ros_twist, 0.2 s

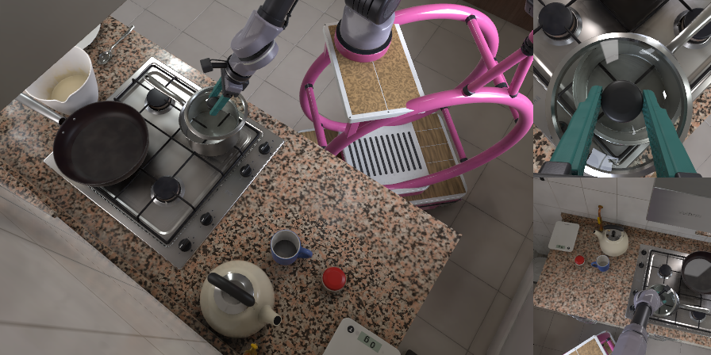R 716 153 216, 50 -3 -87, -5 -100 0, 40. Camera 644 784 1148, -4 -39 -92, -99 15 -2

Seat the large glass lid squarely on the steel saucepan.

twist: {linear: {x: 0.090, y: -0.067, z: -0.007}, angular: {x: 0.03, y: 0.02, z: -0.23}}
gripper: {position: 0.030}
